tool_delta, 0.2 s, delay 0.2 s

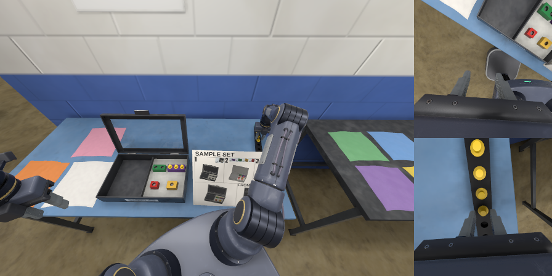R 355 704 616, 0 100 0, 99 0 -17, 28. L -434 419 104, 0 100 0, 91 0 42, 50. Base. Head -24 49. Camera 750, 0 75 66, 100 0 0

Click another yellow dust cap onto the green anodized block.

R500500513500500500500 B500500500
